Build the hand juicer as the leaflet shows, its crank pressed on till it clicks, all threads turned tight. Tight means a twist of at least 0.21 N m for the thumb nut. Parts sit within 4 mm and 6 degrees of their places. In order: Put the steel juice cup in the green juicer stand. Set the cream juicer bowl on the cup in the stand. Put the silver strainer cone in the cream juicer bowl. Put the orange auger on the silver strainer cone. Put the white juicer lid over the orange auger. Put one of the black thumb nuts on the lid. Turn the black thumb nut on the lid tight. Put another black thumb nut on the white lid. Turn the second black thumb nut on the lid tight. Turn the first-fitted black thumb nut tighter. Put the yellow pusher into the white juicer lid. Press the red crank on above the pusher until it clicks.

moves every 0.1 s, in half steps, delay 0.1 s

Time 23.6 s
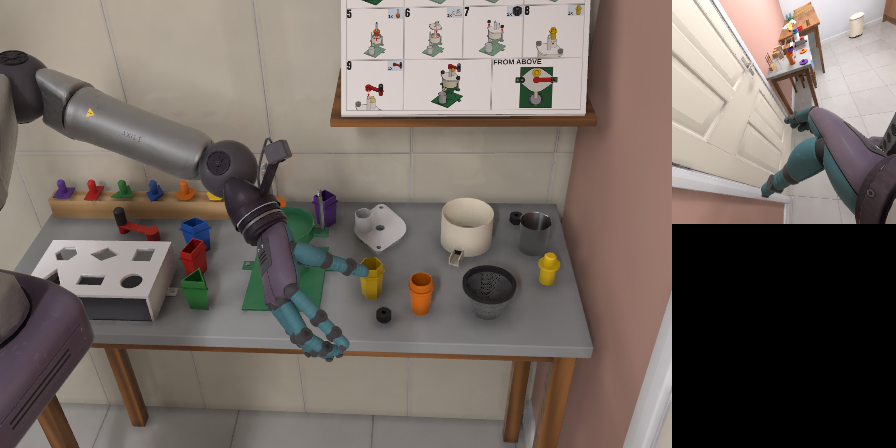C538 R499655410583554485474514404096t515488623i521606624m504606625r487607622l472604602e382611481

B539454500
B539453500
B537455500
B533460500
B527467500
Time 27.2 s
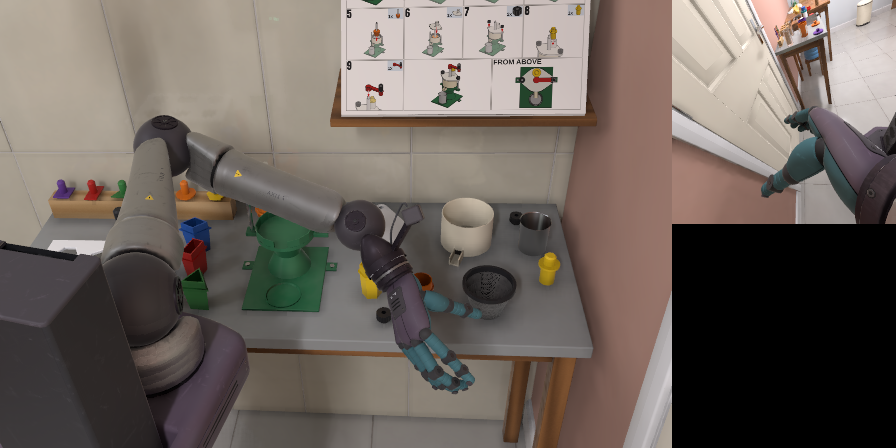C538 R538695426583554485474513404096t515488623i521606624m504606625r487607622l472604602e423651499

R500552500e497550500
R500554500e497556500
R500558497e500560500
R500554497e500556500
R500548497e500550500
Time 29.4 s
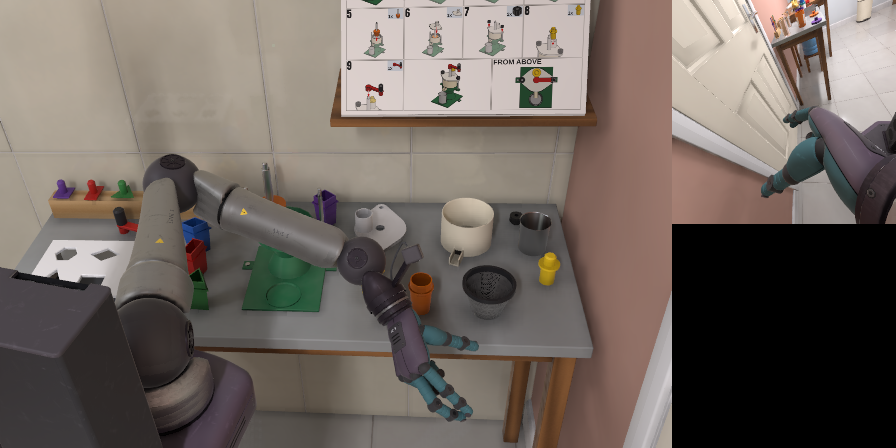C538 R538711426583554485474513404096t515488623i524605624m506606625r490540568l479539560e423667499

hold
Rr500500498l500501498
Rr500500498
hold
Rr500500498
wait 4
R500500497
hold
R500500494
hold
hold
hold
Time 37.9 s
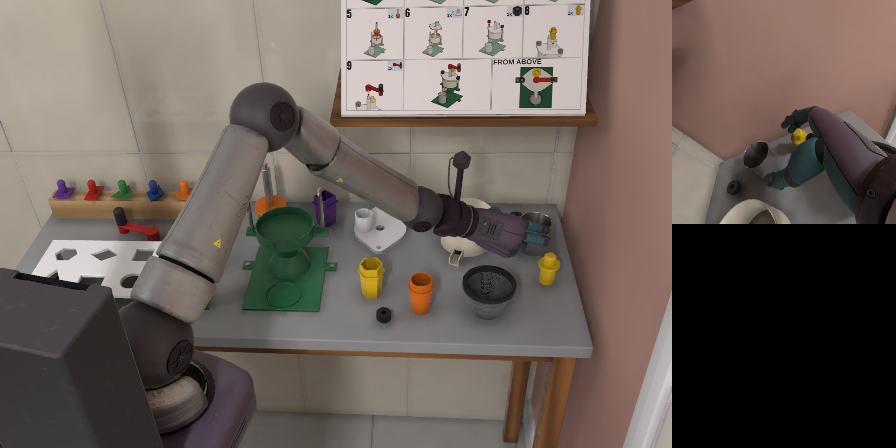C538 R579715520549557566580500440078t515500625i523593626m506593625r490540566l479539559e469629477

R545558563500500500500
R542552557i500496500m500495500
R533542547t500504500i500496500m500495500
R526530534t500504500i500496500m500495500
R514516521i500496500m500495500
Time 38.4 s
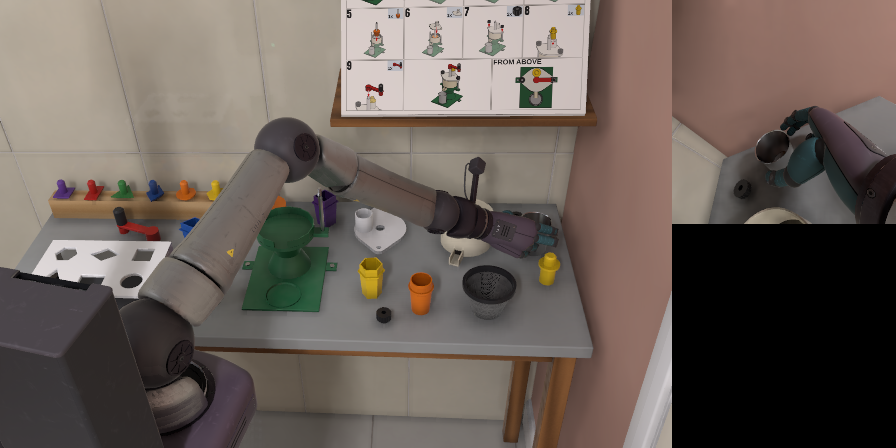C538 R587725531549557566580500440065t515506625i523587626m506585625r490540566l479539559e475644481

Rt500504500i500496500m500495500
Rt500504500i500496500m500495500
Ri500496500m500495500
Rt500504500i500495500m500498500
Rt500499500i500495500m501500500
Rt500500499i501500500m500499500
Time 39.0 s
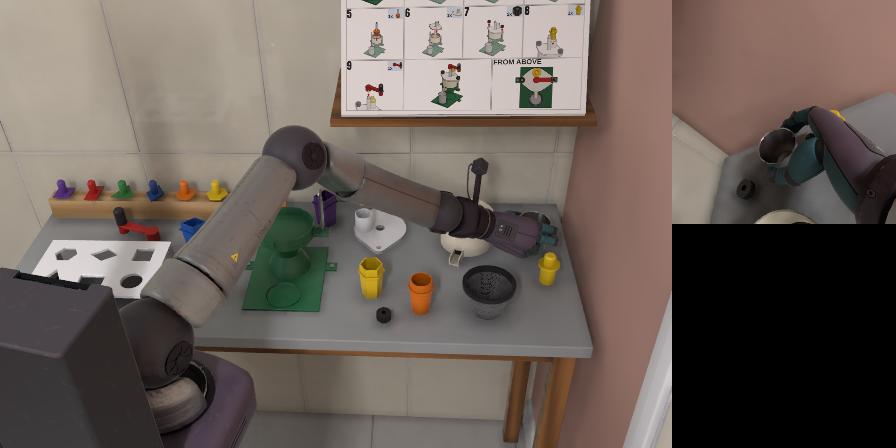C538 R588726533549557566580500440056t515509625i523580626m506580626r490540566l479539559e476646481

Rt500508500i500497500m500495499r500500499l500500499
Rt501518499i499494499m500491498r500500497l500500497
Rt501522498i499491499m500490498
Ri499491499r500500497
Rt501521497i499489498m500488497r500500497l501501498
Rl501501498
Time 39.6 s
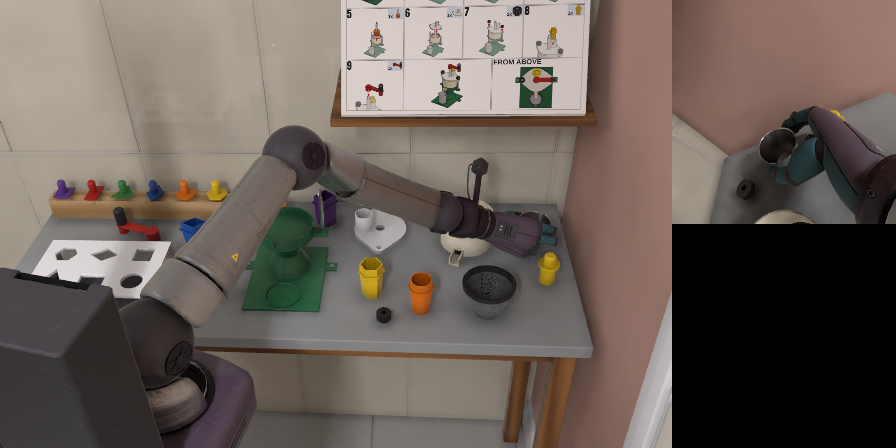C538 R588726533549557566580500440053t515511625i524580626m506579625r490540563l479539557e476646481

Rr500500497l501501498
Rt501522497i499490499r500500497l500500498
hold
Rr500501497l500500498
hold
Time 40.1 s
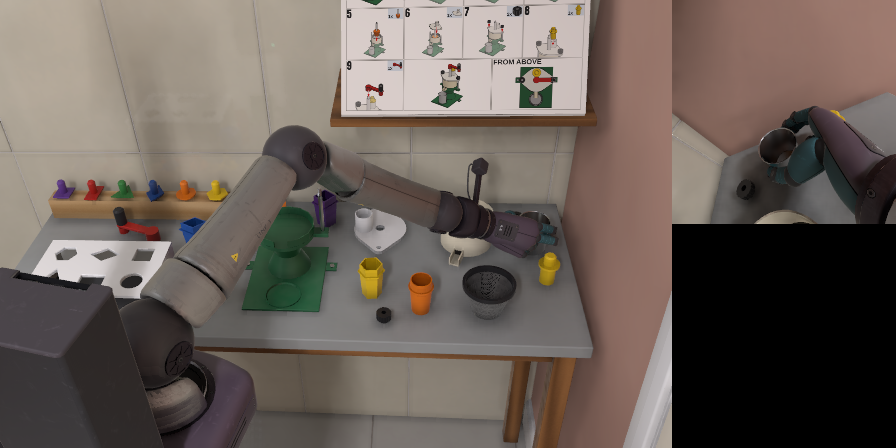C538 R588726533549557566580500440053t515511624i523579625m507578625r490541558l479540553e476646481

R497496497
R493484493r500501499l500501499
R482468487500502500500
R463450472501504499500
R441438455501508499500r500501499l500501499e434428507
R419434437503510497500e415416507
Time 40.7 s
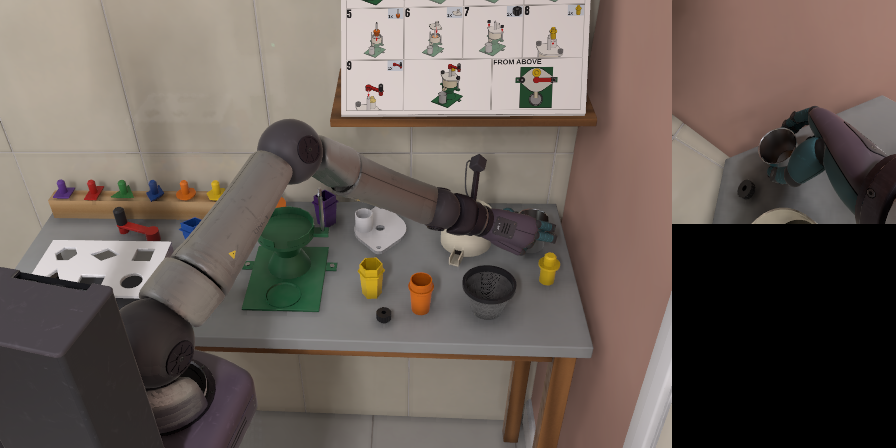C538 R585721530550557565580500439053t515511624i523579625m507578625r490542557l478541551e471639481

R404434427503512497500
R394438420506512497500
R388442418504512498500
R384446419504510498500
R382448422503510497500
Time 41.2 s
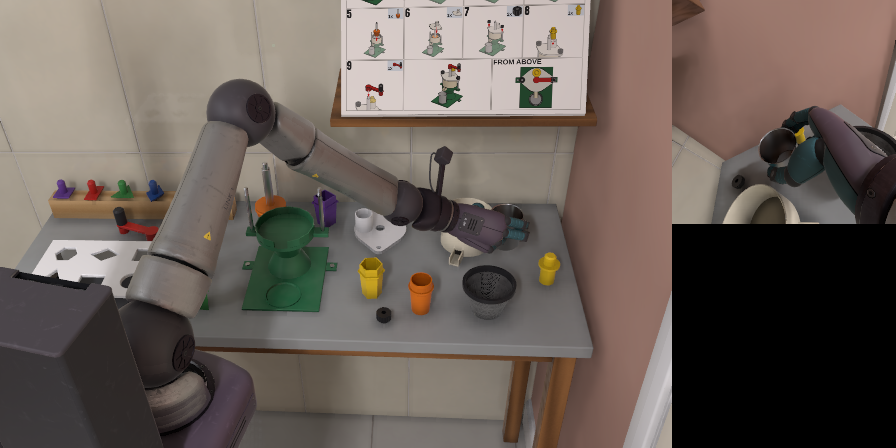C538 R566708516556555563575500433053t515511624i523579625m507578625r490542556l478542551e454620478

R379450428503508497500
R375450432503508497500
R373452441501504499500
R367454450500500500500
R365464461500494500500
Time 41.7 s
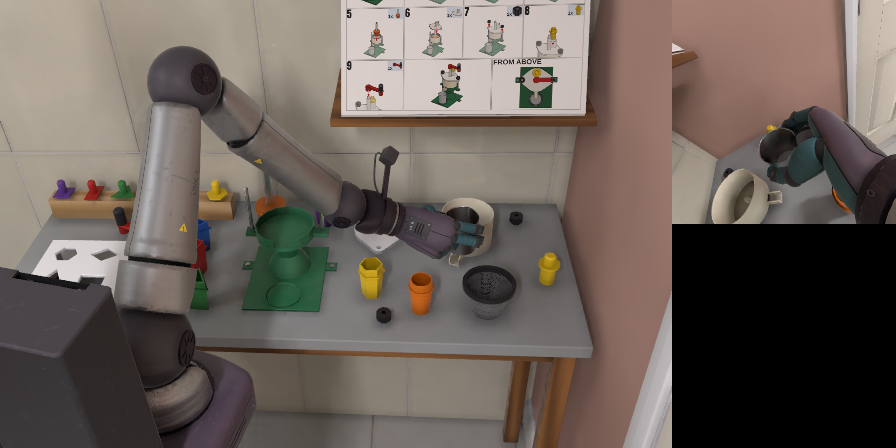C538 R541698502560552561571500430053t515511624i523579625m507578625r490542556l478542551e439603466

R361474471499488501500
R361494474499484501500
R361512471499482501500
R364530465500480500500e456486471
R366542460500480500500
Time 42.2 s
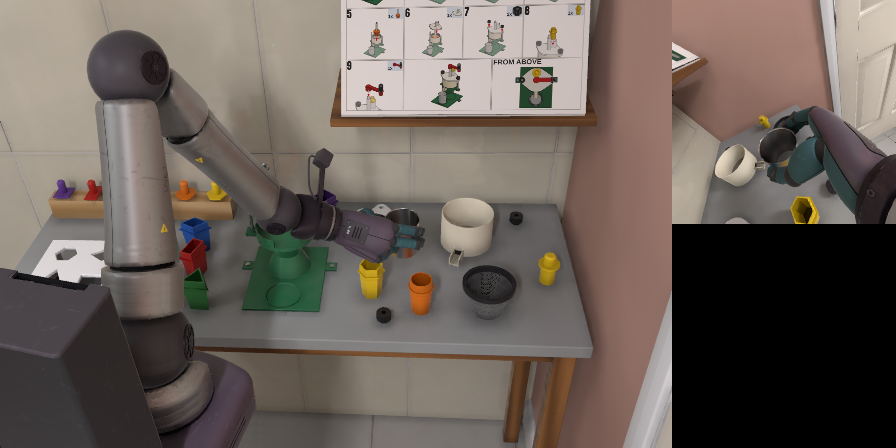C538 R513696497554553565577500436053t515511624i523579625m507578625r490542556l478542551e428594454

R369546460500480500500
R368542464500482500500
R369540481500482500500
R370540501499484501500
R378544524497484503500
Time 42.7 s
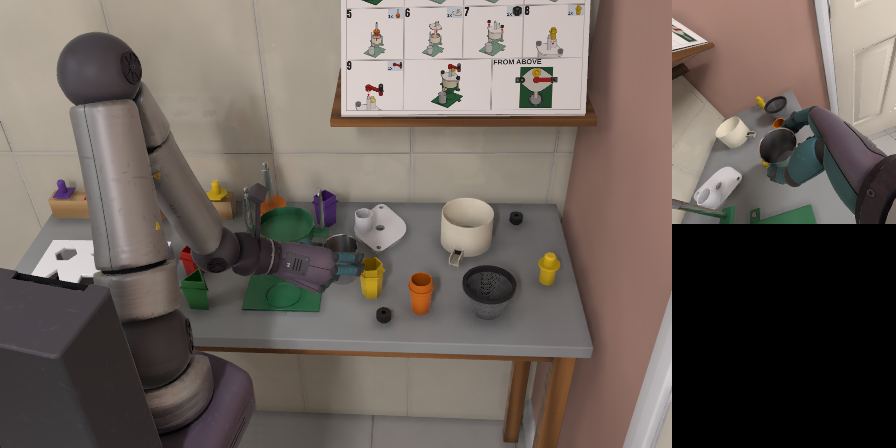C538 R486705491545553572585500447053t515511624i523579625m507578625r490542556l478542551e419596455

R387548544494484503500
R403552553494486503500
R419554553494488503500
R443552542
R462548530497494503500
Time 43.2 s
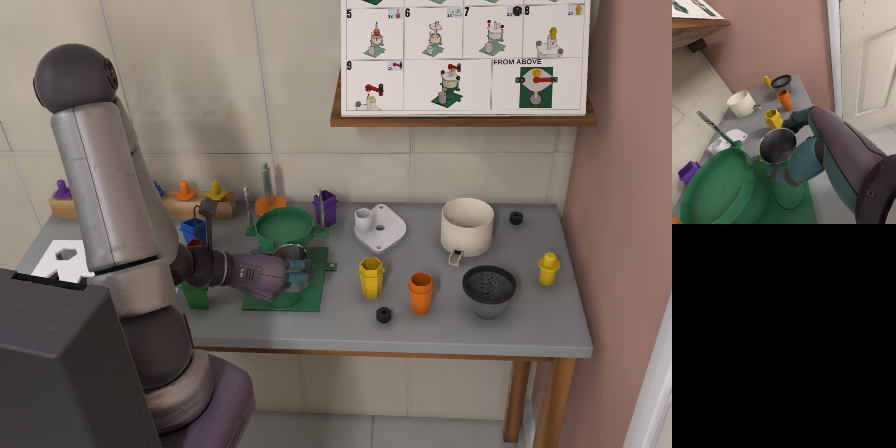C538 R466715500537556574589500455053t515511624i523579625m507578625r490542556l478542551e409603463

R480536517
R492522506
hold
hold
hold
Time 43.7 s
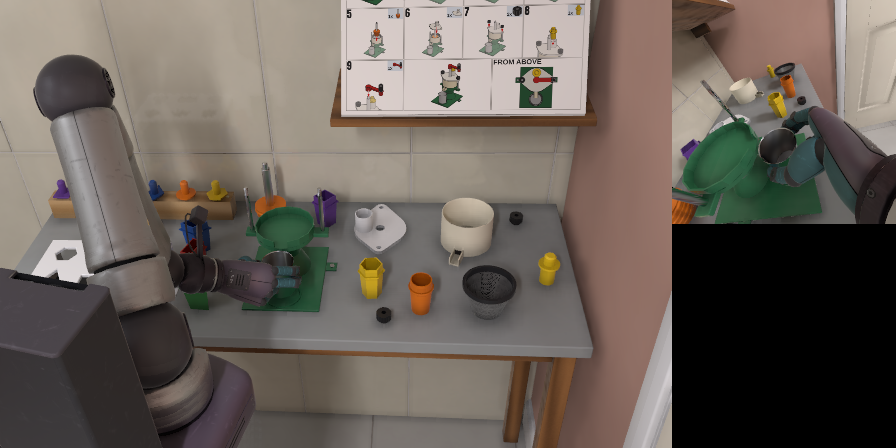C538 R462721503536557574590500457053t515511624i523579625m507578625r490542556l478542551e407607467

hold
hold
hold
R504498498
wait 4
R501502499
R503506500497500500500
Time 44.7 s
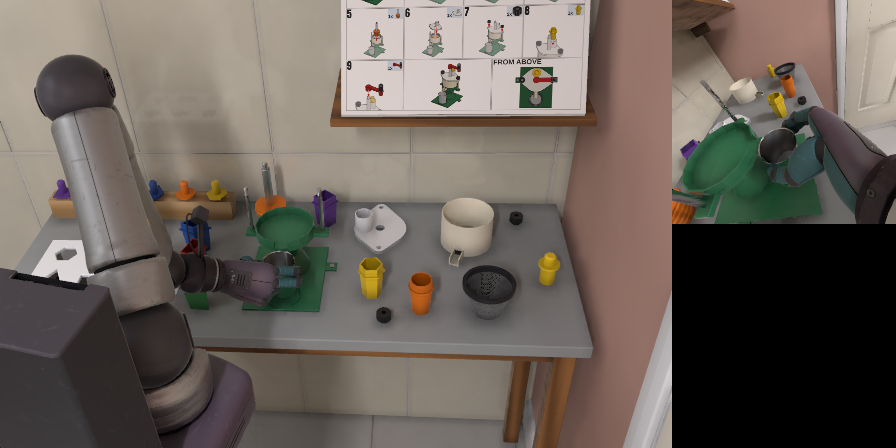C538 R462721503535557574590500457053t515511624i523579625m507578625r490542556l478542551e407607467

R503512500
R503514500
R501514499499498499500
R501514499
R500512497
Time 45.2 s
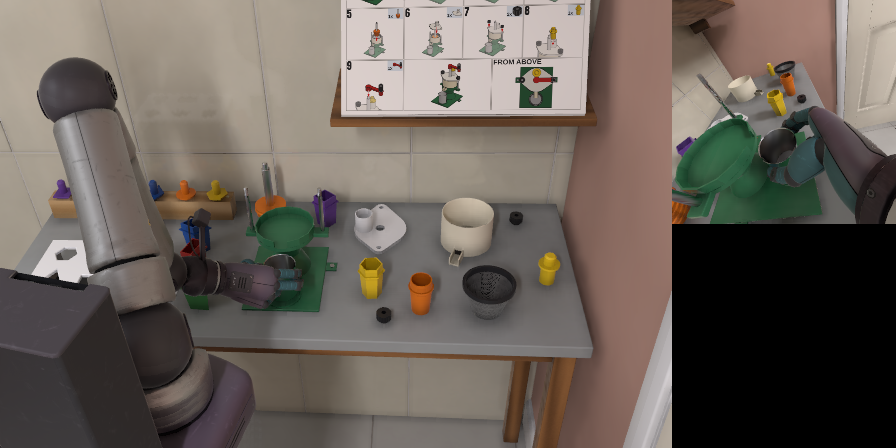C538 R462723503535558573590499457053t515511624i523579625m507578625r490542556l478542551e407610470

R501514496500500500500
hold
R501506499
R501498499
hold
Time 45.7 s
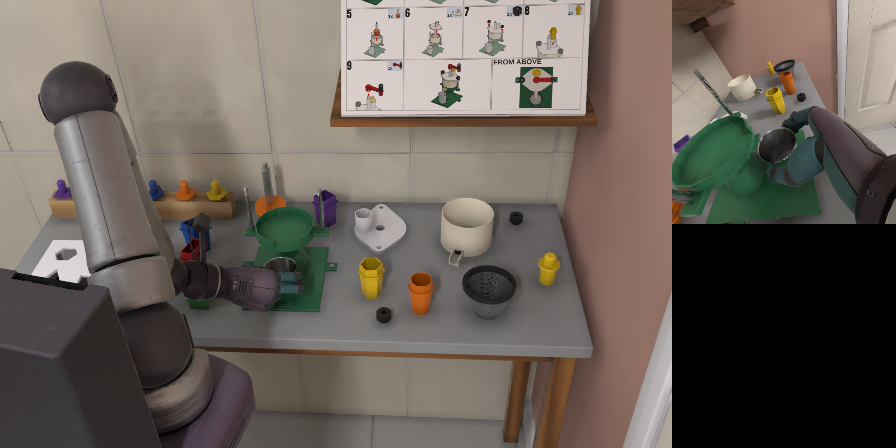C538 R462725503535558573590499457053t517511624i524579625m507578625r490542556l478542551e406611471

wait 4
Rt499516498i499492499m500492499
Rt500505500i500497500m500497500
Rt500499500i500501500m500501500
R498498496t500497500i500503500m500503500
R492484479t500496500i500505500m500505500
R484470461t499488500i500515500m500515500r500500503l500498504
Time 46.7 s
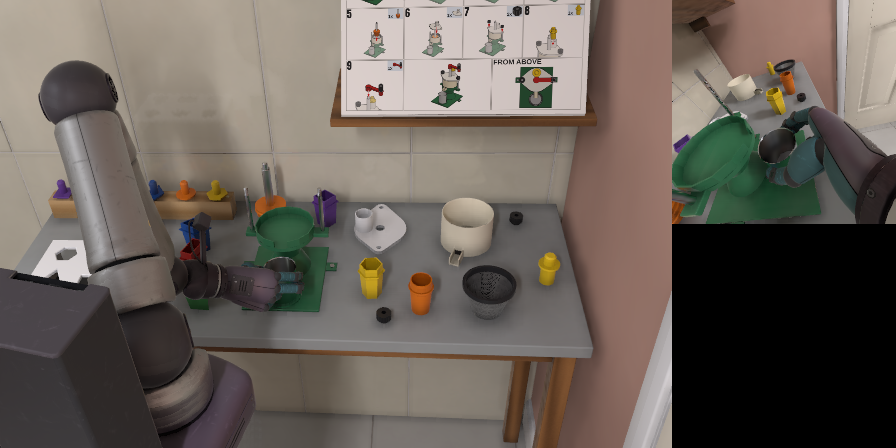C538 R462725503535558573590499457057t516508624i524581625m507580625r490542556l478542551e406611471

R482454446t499491500i500512500m500512500r500499504l500499503
R487446443499502501500t499495500i500507500r500498507l501498506
R503444455494504503500t500501500r500499504l500500503
R526448475493506505500t500494500i500507500m500508500r500500504l500500503
R559448500489508506500t500488499i500512499m500513500r500500502l500500502
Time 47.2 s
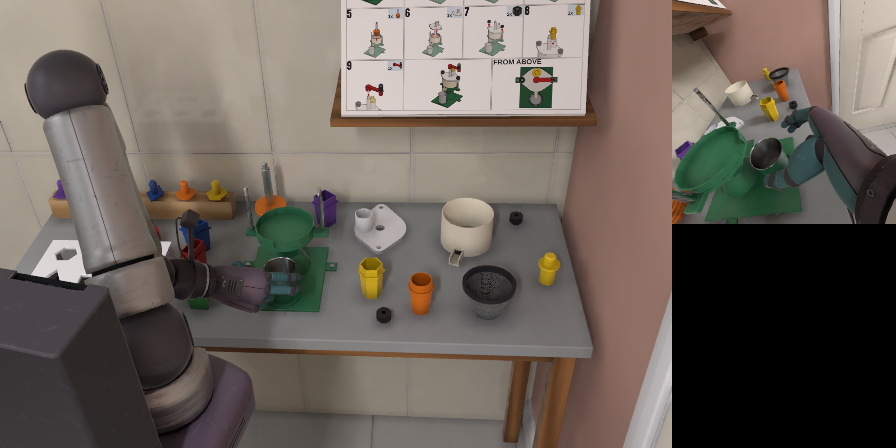C538 R460716495535559572590499457079t515499625i524593626m507593625r490541562l478540556e408602461

R587448523488508508500r500500502
R611450539485510508500i500505499r500500502
R623454547485510508500r500500502l501500501
R627462551488508508500t500499500r500499501
R630470550489508506500
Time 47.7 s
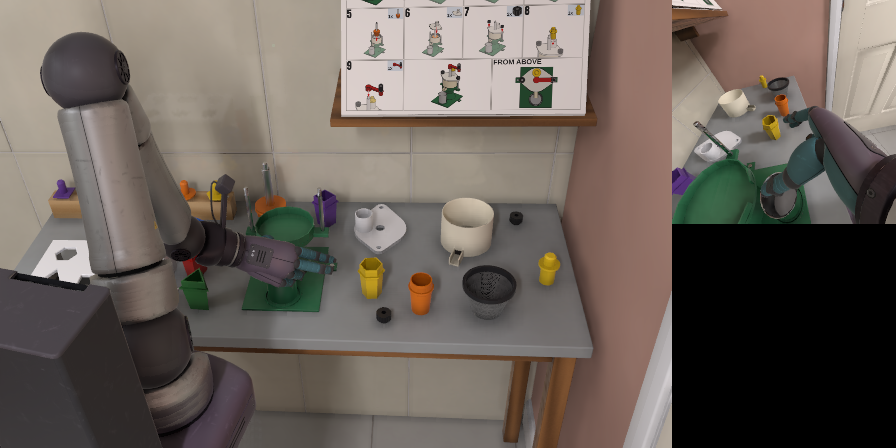C538 R478706499537568564587499451096t515488623i524606624m507606625r490541566l479540559e423592449

R633484550493504505500l500499501
R634496549
R634506549500498500500
R631512552501496499500
R628516552506494497500
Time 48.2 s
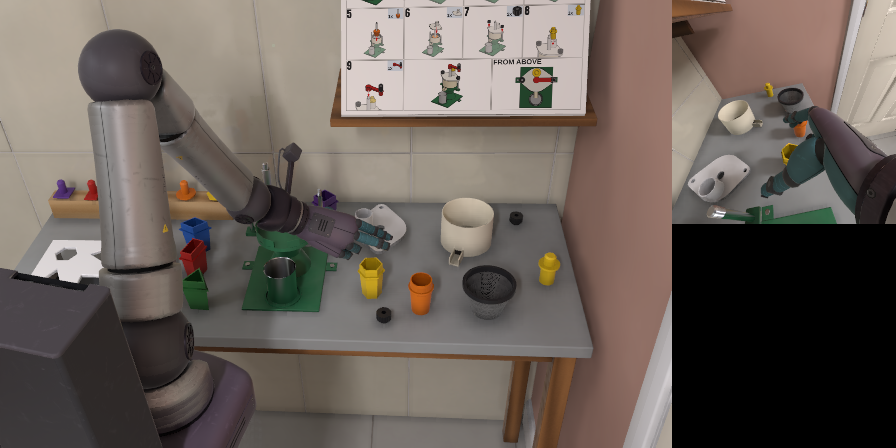C538 R502704509536571560586500449096t515487623i524606624m507606625r490540566l479539560e430595455

R624520551511494494500
R614524544518494492500
R601526538522494490500
R582524531522496490500
R565522524519496491500
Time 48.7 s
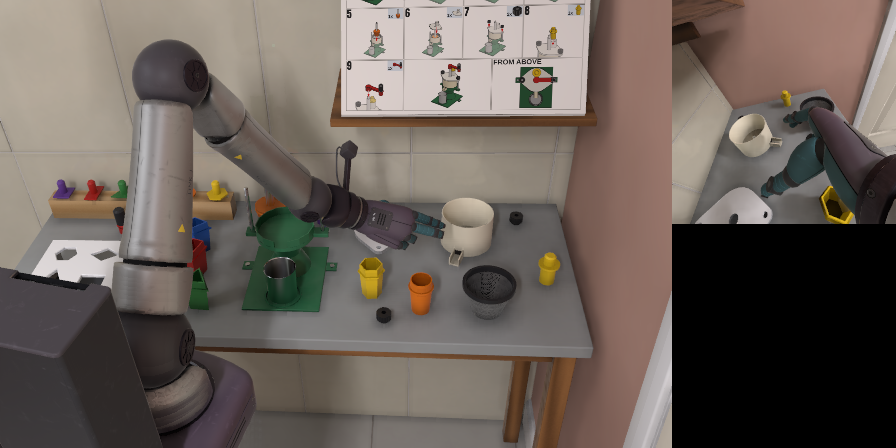C538 R526708519536565566588500452096t515487623i524606624m507606625r490540566l479539560e442604467

R539514514514496494500
R519508506
hold
R500500500503500500500
hold
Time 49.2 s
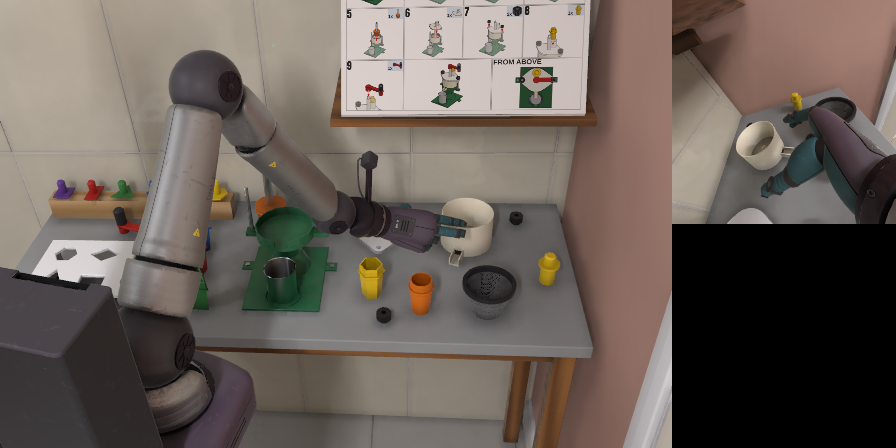C538 R535711523537558573589500454096t515487623i524606624m507606625r490540566l479539560e450609470

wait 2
Ri500502499
Rt500494497i499508496m499505497r499501505l500500501
Rt498486493i498516491m498513493r498508527l501500515
Rt498480487i498521486m498518488r496544548l497521540
Rt500482487i498520485m498518487r494582535l492563539
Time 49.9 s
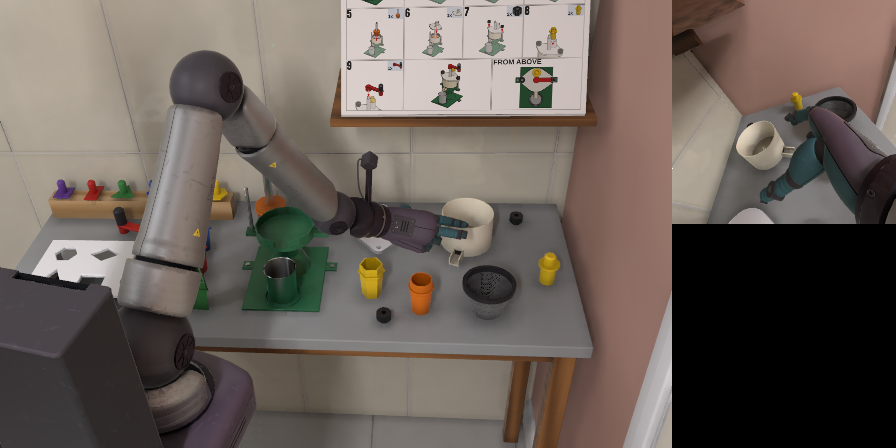C538 R535711523537557573589501454096t514474616i522618618m505618619r488548595l479539578e451610470

Ri499508491m499513489r496581511l489583509
Rt501495495i500505494r502545494l493565485
Rr503518491l498529480
Rt499500499l500509490
R510502504t500508507i500489510m500488510r501491508l503490509
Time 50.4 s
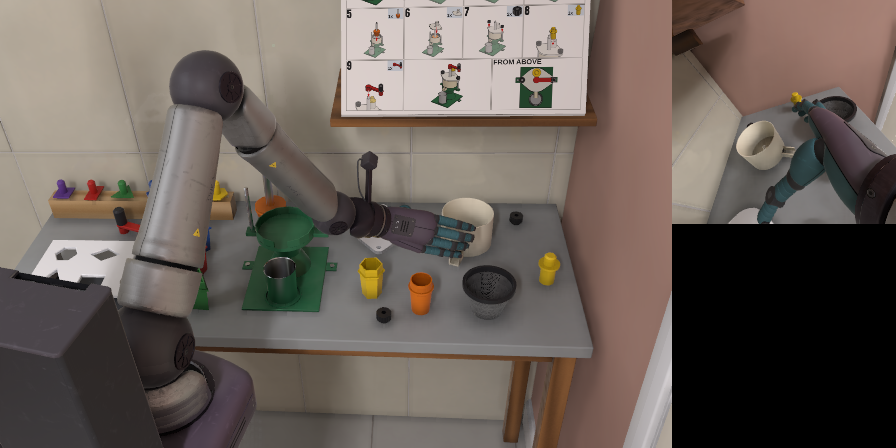C538 R535711523537557573589501454096t515463607i521629608m504631608r487627607l469623587e451610470

R529508516t500512509i500489509r500489509
R550516529499500499500t501512509i500487510m500488510r500488509l502495505
R567522539t500509506i500493504m500494504l500499501
R573528547t500502503i500497501m500499500
R575530552t500503501i500494502m500497500
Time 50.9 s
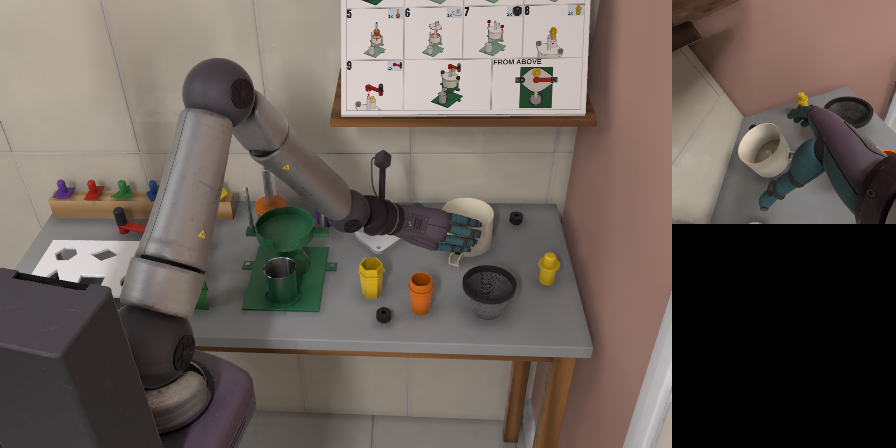C538 R544714529538558573589500454096t515478618i521615619m504617619r487616616l472613596e455616475

R568534553t500496497i500496503m500495503r500496503l500495503
R554538554t500500499i500498502m500496503
R541538550t500502501i500498502m500497503r500495503l500496503
R527532541t500504502i500495503m500496503r500495503l500495504
R518522530t500504502i500495503m500495503r500495503
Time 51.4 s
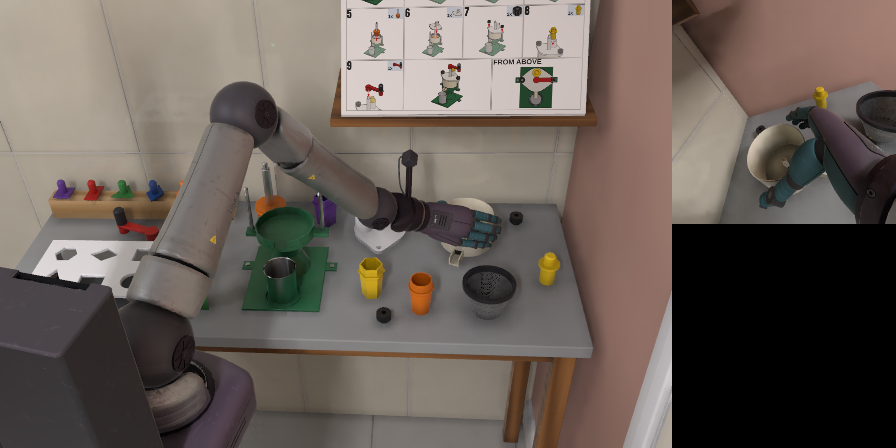C538 R555721539538558573589500454096t515478618i521611621m504612622r487611619l472608600e460627481

R509512517501500499500t500504502i500493503m500494503r500495502l500495503
Rt500505503i500498501m500494502r500494501l500496502
Rt500505503m500494501r500495500l500498501
Rt500499500m500495500r500496500
Rt500500499m500496499r500496500l500501500
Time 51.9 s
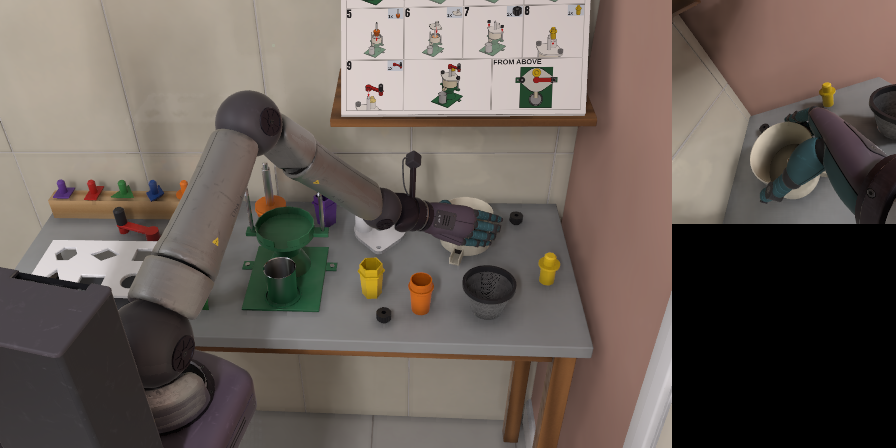C538 R556723542538557573589500454096t515481620i522608623m504603626r488602622l472602604e461632483

Rm499500500r500495500
R499500499t499517505i499492503m500498501r500498500l500497501
Rt499528507i499486504m500495501r500497500
Rt500537506i499482504m500491500r500495501
Ri499482504m500491500
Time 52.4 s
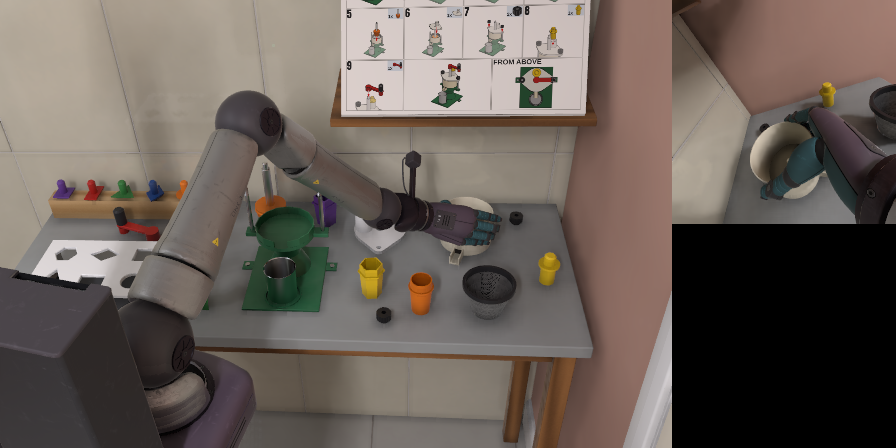C538 R556723542538557573589500454096t516487622i522606624m504602626r487601621l472596606e461632483

Rt499532504i499482504m500490500r500493501
Rt498530504m500488501r501492501
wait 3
R503484497501498501500
R505468494501494501500
R512456490501486501500
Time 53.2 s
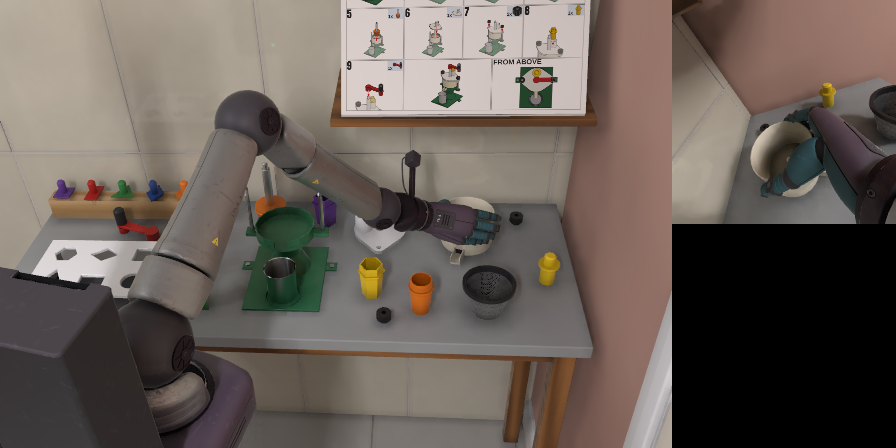C538 R556722542538557573589499455096t516488623i522605624m503603626r487602621l473596607e461631483

R519456482500478500500
R526468478500468500500t498530503i498483504m501488500
R533478476500460500500
R531484477501462501500
R527488482503464500500t497527503i498480505m502486501r502490502
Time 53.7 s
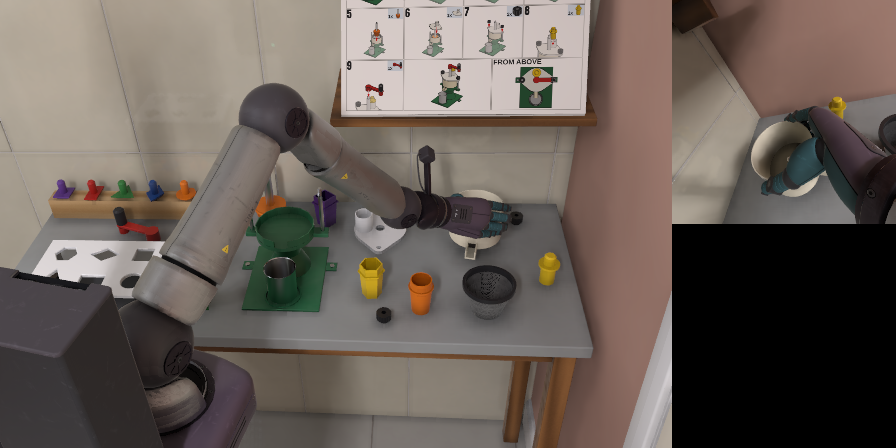C538 R561716538521558579597500474096t516490623i522607624m503605625r487603621l473596607e477623468

R530492484501464499500
R538498485500462500500
R543504482500464500500r502491502
R543510482500468500500
R535516486501476499500
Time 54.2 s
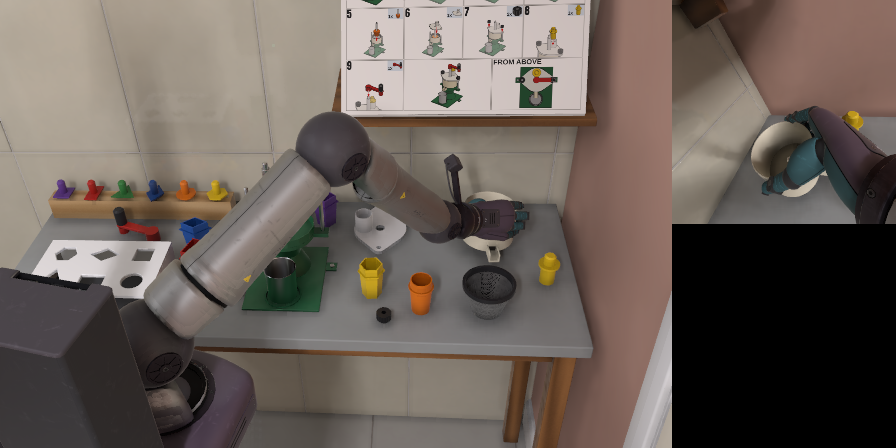C538 R567716536502558582600500498096t515490623i522608623m503604626r487603622l472596607e496627447

R525522490501484499500
R514520494t497526503r502492501
R504512496500496500500
hold
hold
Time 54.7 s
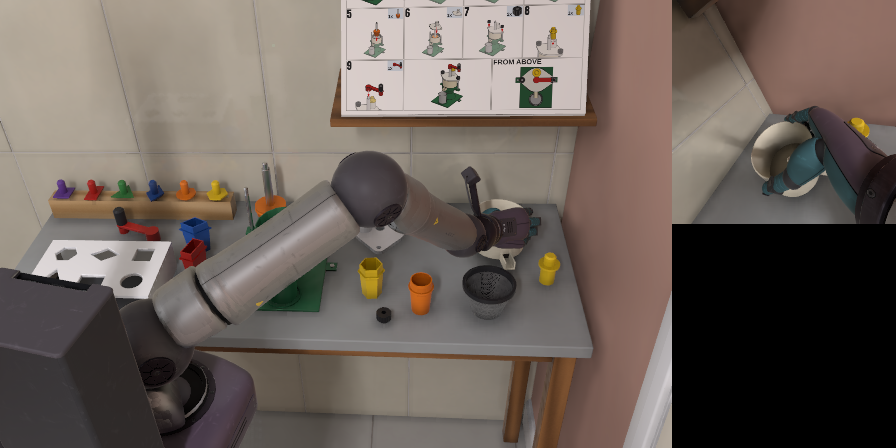C538 R571720535496557582600500505096t514490623i522608623m504604626r487603622l472596606e504633439

hold
hold
hold
R497496500t499525503
R494496500
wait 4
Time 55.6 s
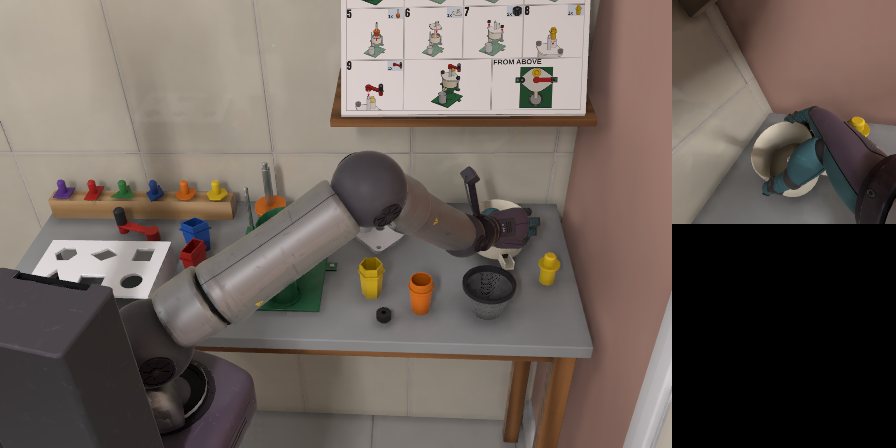C538 R570720535496557582600500505096t514490623i522608624m504604626r487603622l472597606e504633439

R497500497501500499500
R496502496503504497500t499524503i497478505
R495504493503506494500
R495506493
R497508494
R498512496
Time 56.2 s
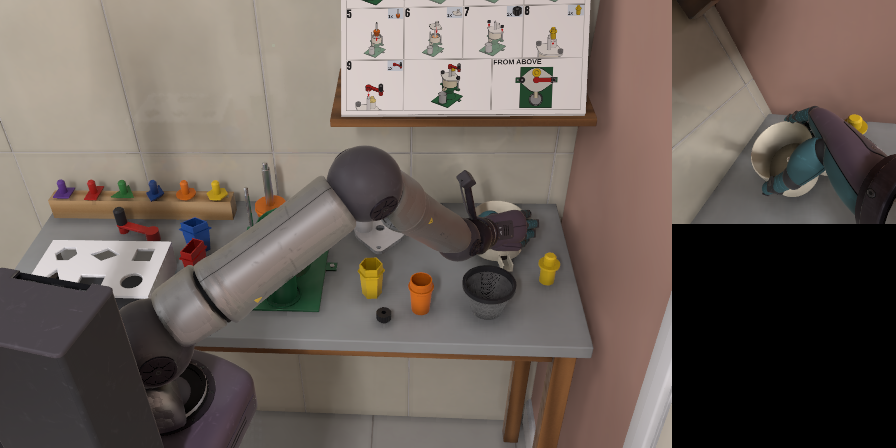C538 R570721534499556583600497503096t514490623i522607624m504604626r487603622l472597606e502632442

R499512499
R499512499
R499508499
R499498499
hold
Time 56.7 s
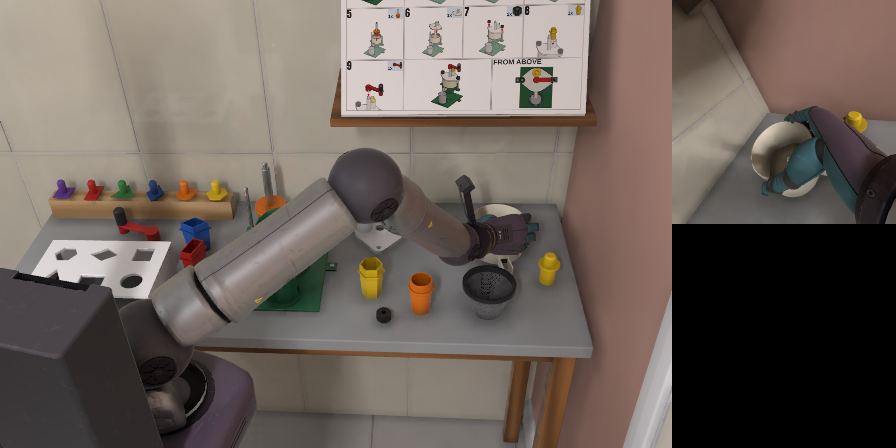C538 R570723534500556583600497503096t516490623i522607624m504604626r487602622l472597606e503634443

Rt498523503m501485501r502491502l500502499
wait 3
Rt498518503i497483504m501488501r501494501
Rt499507501i499494502m500496500r501498500l500501500
Rt500499500i500501500m500501500r500501500
Rt500497500i500503499m500503499r500503500l500502499
Rt500495499i500504498m500504498r500504499l500504498
R497494497t500490495i499514491m500512493r501508496l501511493
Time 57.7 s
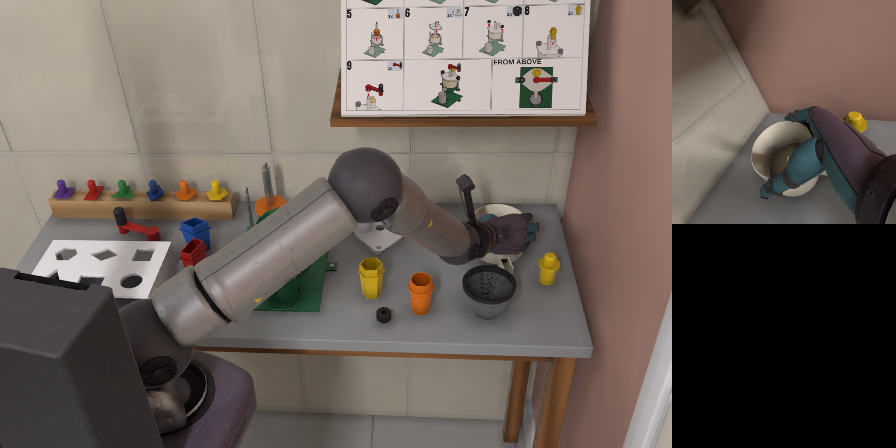C538 R570723534499557582600497503096t516485622i523611622m504607625r487605622l472599605e503633443

R498476487t499489493i499514490m501512492r500511494
R497454476t499491493i498513489m501505497r500508496
R494440468501508499500t499499498i499499498l499504497
R487442467500516500500t500502501i500492504l499504497
R476458473500532500500t501503502
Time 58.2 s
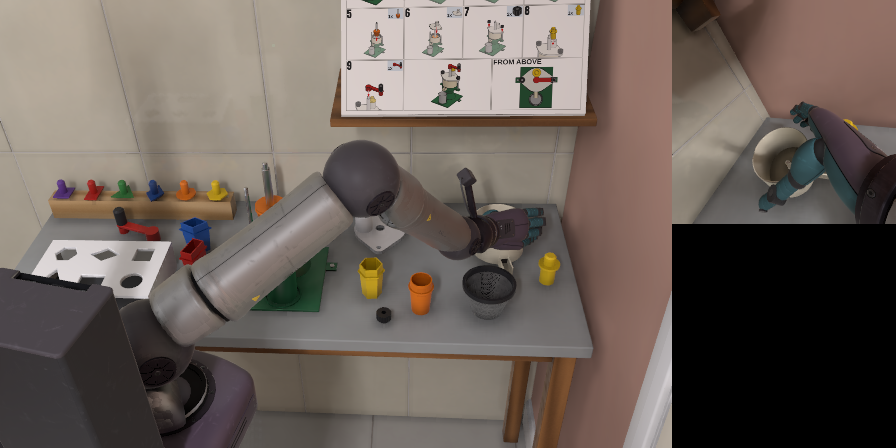C538 R570716530501556583600497501096t515475616i521622614m504616620r488616617l473607600e501629440

R469474480501544501500t501503501i500495504l499504497
R463490488501556501500l499504497
R461498489501564499500t499501500
R459504492501566499500l499504497e354504649
R459504495501566499500e359518631
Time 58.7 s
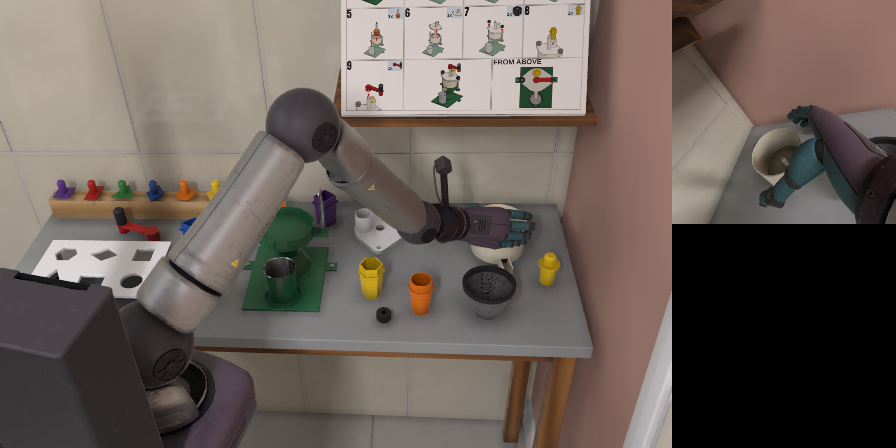C538 R565713527527556579595499469096t515479618i521615619m504616620r488616617l473610599e483619458

R460504499501564499500e389524599
R463502505500564500500e431524561
R465506506500564503500e465526541
R468514506499564504500
R469516507499560504500
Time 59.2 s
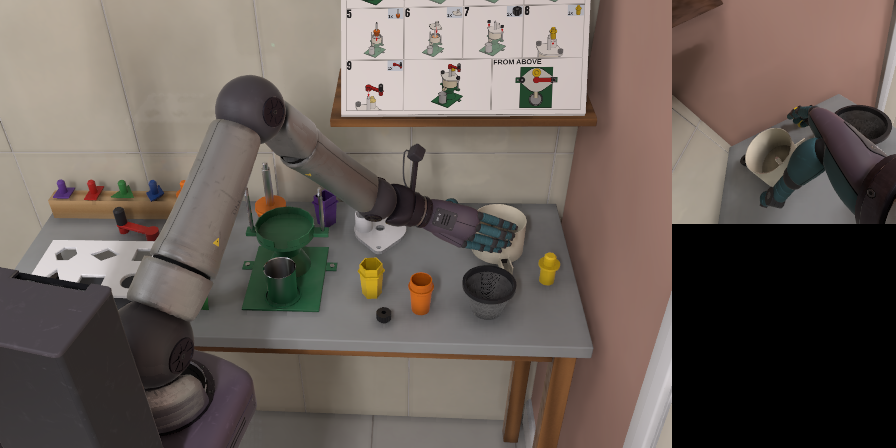C538 R559713527558555560572499431096t515479618i521615619m504616620r488616617l472611597e463622476

R473516506499556504500
R478514504499548504500
R482510502499540504500
R486508501500528503500
hold
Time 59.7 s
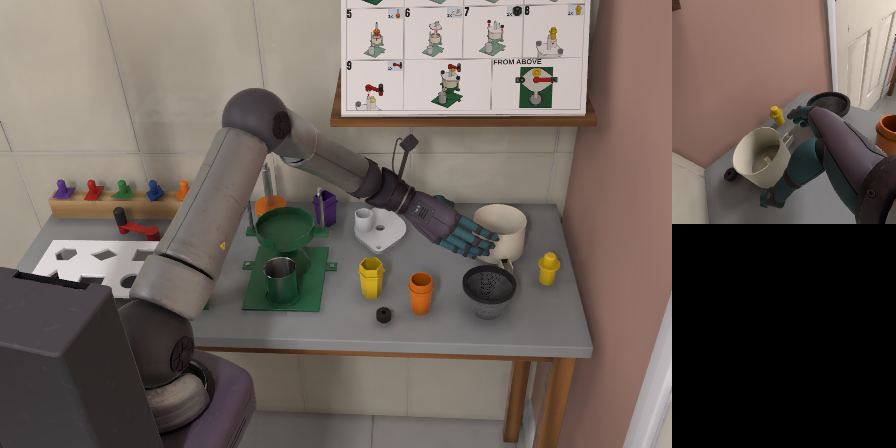C538 R555716527574557536544500410096t515479618i521615619m504616620r488616617l472611597e464629481

R496502499501508501500
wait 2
R500500497500500500500
hold
R500498497
hold
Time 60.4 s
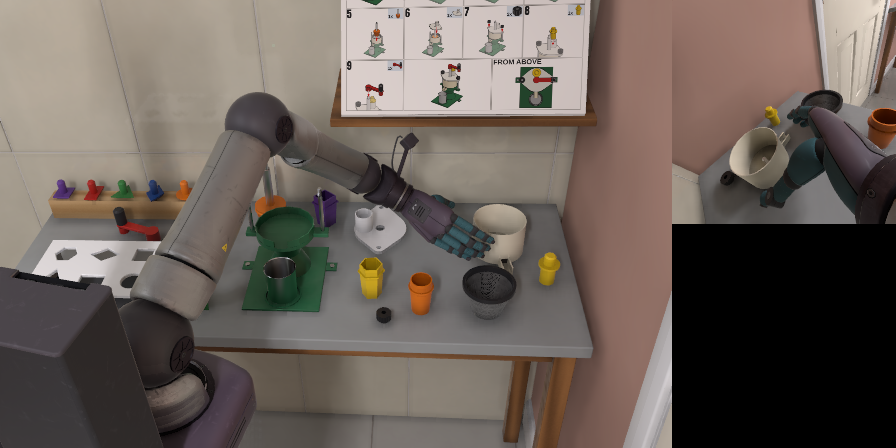C538 R554717527575557533540500408096t515479618i521615619m504616620r488616617l472611597e465632482

R503496497
hold
R503498497
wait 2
R519500506
R536500514
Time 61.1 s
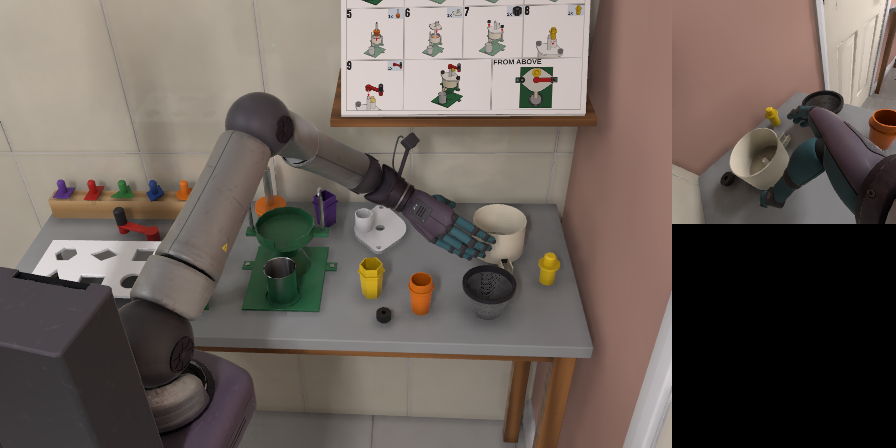C538 R555717527575557533540500408096t515479618i521615619m504616620r488616617l472611597e465632482

R555508523500502500500
R565514527t500505503i500494503m500495503r500494503l500491506
R562524527l500490507
R558528523i500495503m500495503r500494503
R546528518500500500500t501504503i500496503m500495503r500495503l500496502
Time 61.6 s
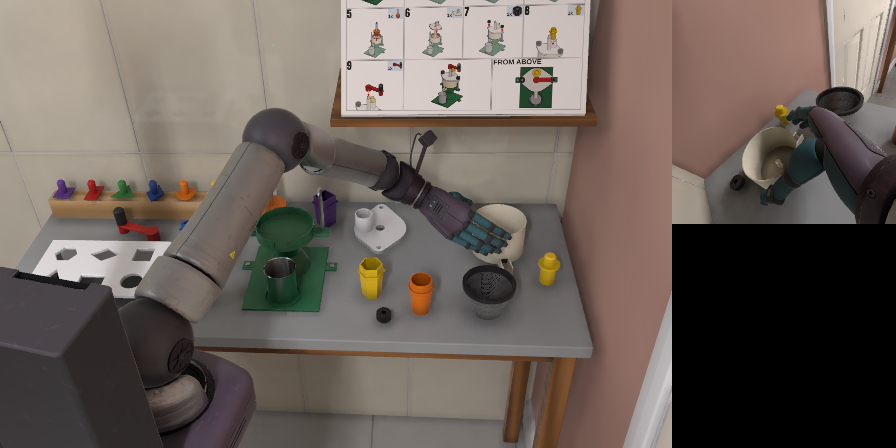C538 R566719532575557532539500408096t515482620i521610622m504611623r488611619l473602603e472643483

R536524511t501504502i500496502m500495502r500496502l500497502
R520514508t500504502i500495502m500495501r500495501l500501500
R510508504t500501500i500499500m500495500r500495500
Ri500501500r500495500l500496502
Rt499503501m500499501l500499500
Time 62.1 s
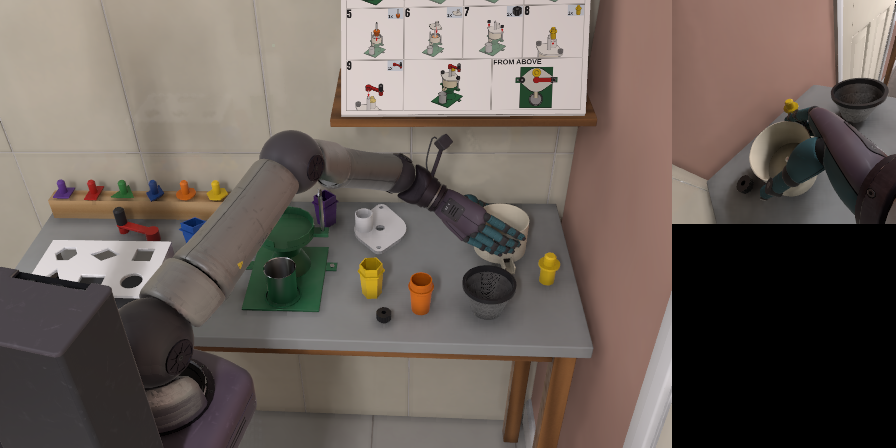C538 R571723534576557532539500408096t516485622i521607623m504605625r488604621l472601604e475649483

Rt499514504i499493502m499496501
Rt499527505i499484504m500493501
Rt500536505i499480505m500490501r500495501
Rm500489501r500493501
Rt500531504i499482504m500488501
Ri499481505m500487501r500492502
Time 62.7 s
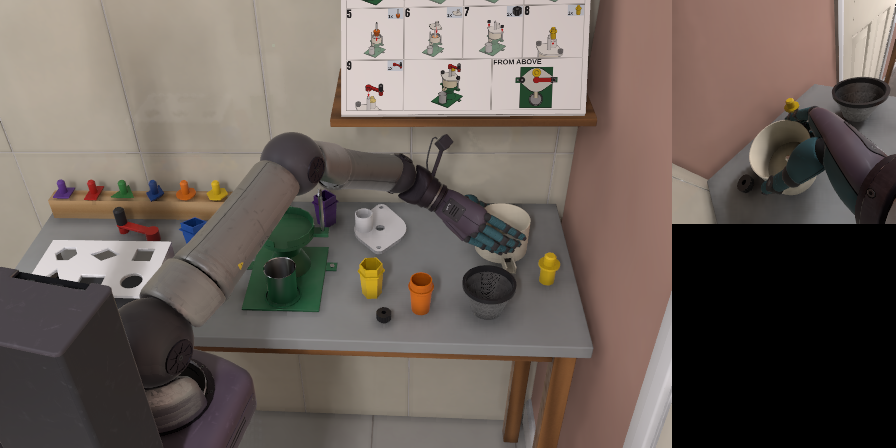C538 R572723535576557532539499408096t516489623i522607623m504605625r487602621l473596606e475650483

R497494494500498500500
R491480492501492499500
R482468487501482499500r500494501
R472460483504472496500
R461462475504462496500e451402485
R448470471504456496500
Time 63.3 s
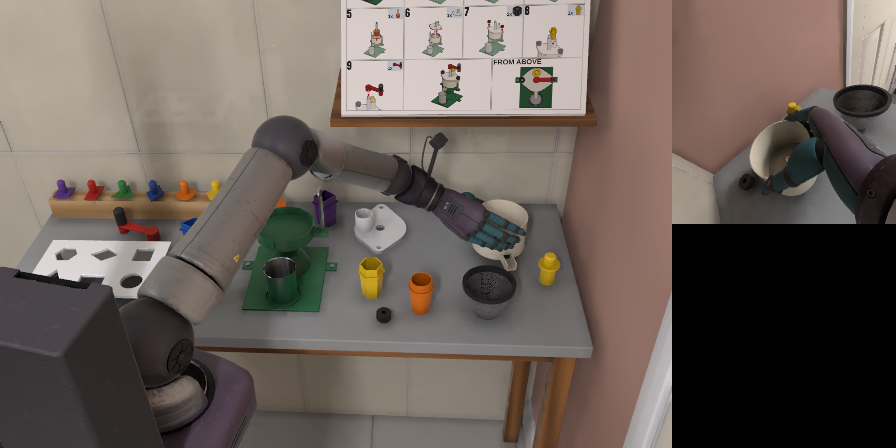C538 R568718533572555542551499414096t516490623i522608623m503605625r487602622l473596606e471638481

R438474468504452496500
R430478467504450496500t499530504i498480505m501488501r501494501
R419476464504452496500
R405474465506452497500
R388464469506458497500
